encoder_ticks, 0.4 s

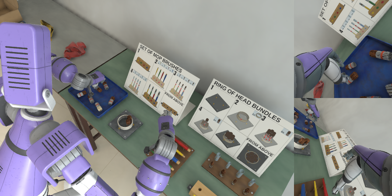R joints 32 55 21 119 85 -64 -37, 497 -314 171, 46 10 -88, 59 71 39, 96, tips 15 -12 123, 21 106 124, 4 106 125, -13 107 122. L joints 115 52 -102 132 -154 94 -102, 492 202 76, 15 37 -92, -99 1 -16, 18, tips 15 -24 124, 15 -70 125, 6 -43 74, -10 -40 66. Torso joints 349. Base. Camera 37 -623 1062, 46 43 -78, 69 -72 0
2412,2670,2293,3399,3011,1323,1627,96,15,-12,123,21,106,124,4,106,125,-13,107,122,3359,2643,886,3555,301,3115,888,18,15,-24,124,15,-70,125,6,-43,74,-10,-40,66,349,0,0,2048

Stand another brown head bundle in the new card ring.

2411,2670,2293,3399,3012,1323,1626,96,15,-12,123,21,106,124,4,106,125,-13,107,122,3354,2635,876,3548,287,3137,883,17,15,-24,124,15,-70,125,6,-43,74,-10,-40,66,349,0,0,2048
